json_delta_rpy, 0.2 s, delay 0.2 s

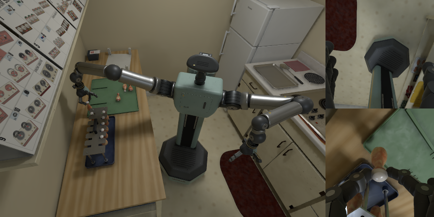R 189 -818 155, 0 1 -100, -98 22 0, 19, tips 0 -20 145, 23 84 142, 0 17 146, -23 82 143. L 355 339 132, 0 1 -100, 48 -88 -1, 126, tips 0 76 145, 23 -74 147, 0 -74 147, -23 -74 147. Base. Camera 953 -29 1106, -66 -16 -74, -24 97 1

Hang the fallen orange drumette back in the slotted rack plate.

{"right": {"position": {"x": -1.1, "y": 7.4, "z": 2.3}, "rotation": {"roll": 0.1, "pitch": 0.1, "yaw": -8.1}, "grip": 0.03, "middle": {"middle_x": 0.0, "middle_y": -1.1, "middle_z": -1.0}}}
